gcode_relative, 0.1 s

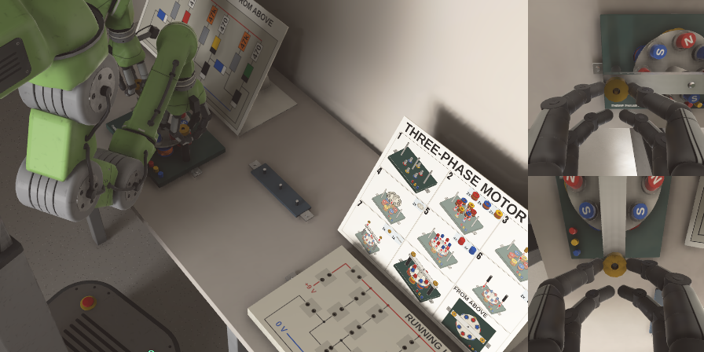R 398 -100 899, 0 0 -100, 97 -23 0, 24, tips 19 -21 147, 18 19 146, -18 9 144, -18 -10 143. L 431 113 898, 0 0 -100, -27 -96 0, 22, tips 18 19 147, 18 -19 147, -18 -11 144, -18 12 144. Base. Camera -352 -910 2005, 52 41 -75, 62 -78 0

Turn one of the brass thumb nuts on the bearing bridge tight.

T1 G91 G1 X-1.8 Y0.3 Z-0.1 A0.0 B0.0 C-5.3 S8.2
T1 M100 (thumb) 0.0 1.1 -1.0
T1 M100 (index) 0.0 -1.0 -1.0
T2 G91 G1 X1.2 Y2.1 Z0.0 A0.0 B0.0 C-4.8 S7.9
T2 M100 (thumb) 0.1 1.1 0.1
T2 M100 (index) 0.0 -1.7 0.9
T2 M100 (middle) 0.0 -1.8 0.0
